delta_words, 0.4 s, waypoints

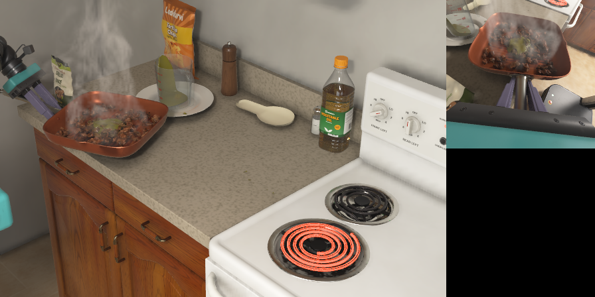R -487 1010 1903, 65 71 -27, -38 0 -93, 31. Camera 1060, 0 51 86, 100 0 0

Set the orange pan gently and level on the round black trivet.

R right 1 down 3 tipnear 2 tipright 3 close 31
